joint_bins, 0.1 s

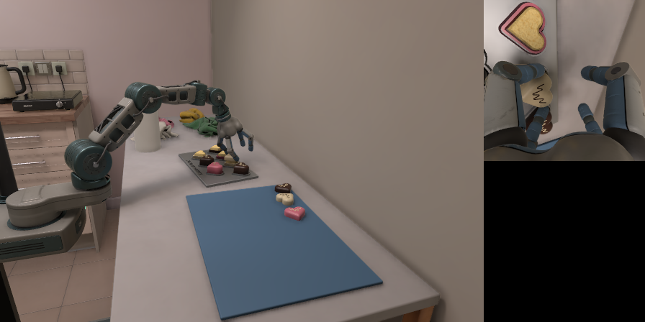R joints -8 -17 42 60 11 53 49, 786 230 77, 43 6 -90, 75 -59 31, 87, tips 0 -56 158, 50 0 157, 0 50 157, -55 0 158. Torso joints 577. Base. Camera 394 -1010 517, 29 89 -35, 95 -30 1

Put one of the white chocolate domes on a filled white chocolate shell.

128 128 129 129 128 126 129 114 128 128 128 127 128 128 128 127 128 128 128 128 128 128 128 128
